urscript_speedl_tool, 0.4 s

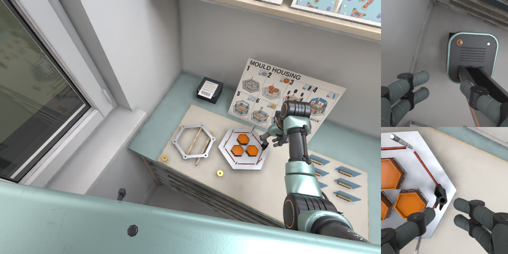R 353 719 353, 4 100 1, 100 -4 -3, 23, tips 0 -20 146, 12 19 147, -12 19 147. L -225 720 47, 0 100 0, 99 0 -15, 38, tips 0 28 146, 12 -27 147, -12 -27 147. Base. Camera 826, 0 86 51, 100 0 0

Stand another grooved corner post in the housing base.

speedl(in_tool([-0.188, 0.128, -0.014, 0.03, 0.00, 0.07]), a=5) # right
rq_move(209) # right
set_thumb([0.000, 0.000, 0.000]) # right
set_index([0.000, 0.000, 0.000]) # right
set_middle([0.000, 0.000, 0.000]) # right
speedl(in_tool([0.000, 0.000, 0.000, 0.00, 0.00, 0.00]), a=5) # left
rq_move(177) # left
set_thumb([0.000, 0.000, 0.000]) # left
set_index([0.000, 0.000, 0.000]) # left
set_middle([0.000, 0.000, 0.000]) # left
set_base([0.000, 0.000, 0.000])
